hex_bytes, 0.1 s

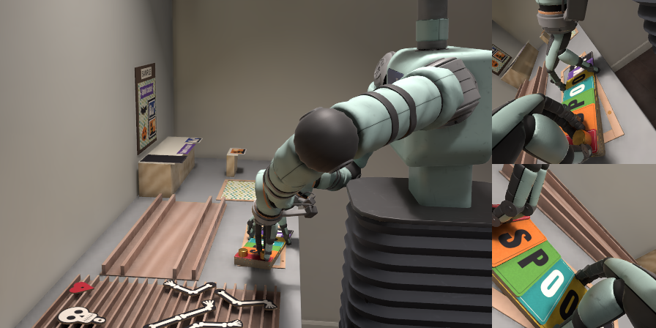R 68 497 1221, -2 100 0, -97 -2 25, 81, tips 13 -7 104, 18 86 105, 3 86 105. L 51 473 1083, 0 100 0, 24 0 -97, 15, tips 13 -25 104, 20 -52 105, 6 -53 105. Base. Camera 505, 1 25 97, 100 -2 0

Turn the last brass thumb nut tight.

8008008008008008002E78008008008008008008008008008008008007F67FB92FFE8800800800800800800800800800800800800
